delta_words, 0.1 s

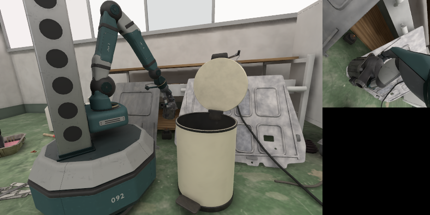R 46 223 967, 23 94 -26, 44 14 89, 74, tips 15 4 125, 22 95 125, 4 91 125. Camera 555, -1 23 97, 100 6 0

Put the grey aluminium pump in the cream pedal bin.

R right 7 up 21 near 55 tipnear 2 cw 7 tipleft 3 close 15t502538494i498473499m500489499
